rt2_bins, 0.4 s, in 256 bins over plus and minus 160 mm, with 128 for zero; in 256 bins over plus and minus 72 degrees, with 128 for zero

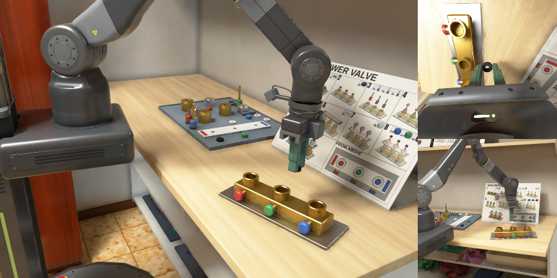R 504 -326 893, 0 1 -100, 87 50 0, 24. Base. Camera 53 -951 1258, 33 86 -38, 94 -34 2

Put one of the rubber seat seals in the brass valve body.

0 122 58 130 128 128 122 211 128 128 128
